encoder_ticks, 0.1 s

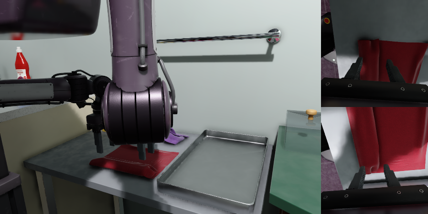R joints -12 7 -28 104 -4 -90 -55, 337 -74 783, 0 0 -100, 100 -3 0, 42. L joints -14 8 -27 105 -4 -89 -60, 334 83 783, 0 0 -100, 100 -4 0, 54. Torso joints 811. Base. Camera -257 -432 1104, 86 44 -25, 44 -90 -4
1908,2128,1728,3228,2002,1029,1419,42,1893,2134,1740,3239,2000,1033,1368,54,811,0,0,2048

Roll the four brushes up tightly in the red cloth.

1916,2134,1682,3214,2015,1038,1452,80,1903,2140,1697,3225,2011,1042,1400,79,811,0,0,2048
